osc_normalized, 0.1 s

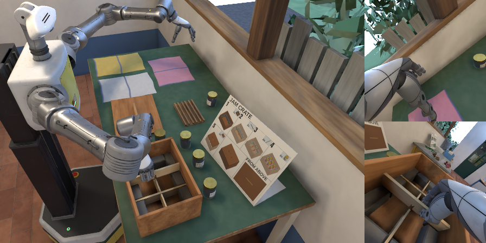R 410 -332 97, 4 -1 -100, 33 -95 3, 3, tips 17 39 134, 24 58 135, 7 57 135, -12 54 131. L 710 461 302, 0 0 -100, -100 -10 0, 104, tips 9 10 133, 25 -112 135, 6 -113 135, -11 -113 131. Base. Camera 405 -1022 1046, 15 72 -68, 98 -19 2

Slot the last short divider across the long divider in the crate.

[-0.001, -0.001, -0.013, 0.000, 0.000, 0.000, 1.00, 0.000, 0.000, 0.000, 0.000, 0.000, 0.000, 0.000, 0.000, 0.000, 0.000, 0.000, 0.000, 0.000, 0.000, 0.000, 0.000, 0.000, 0.000, -1.00, 0.000, 0.000, 0.000, 0.000, 0.000, 0.000, 0.000, 0.000, 0.000, 0.000, 0.000, 0.000, 0.000, 0.000, 0.000]
